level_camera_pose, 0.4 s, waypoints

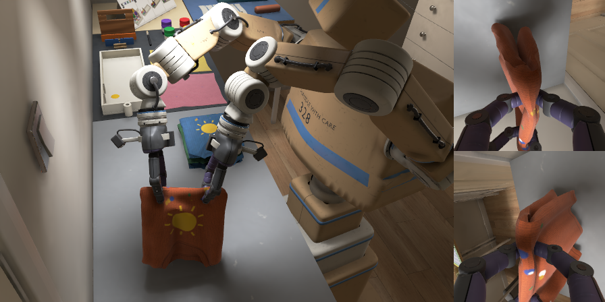R -118 591 547, 12 81 -57, 1 57 82, 3, tips 0 -11 144, 0 8 144. L -23 590 551, -31 90 -29, 15 -25 -96, 2, tips 0 11 144, 0 -8 143. Base. Camera 1584, 2 65 76, 100 -4 0
R471648387512581443501557582003t500500500i500500500 L494648388469590471515475404002t500500500i500500500 B500500500

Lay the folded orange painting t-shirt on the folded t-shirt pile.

R470648386513580442500559581000t500524486i500465477 L494648388469590470517474405000t500476486i500534477
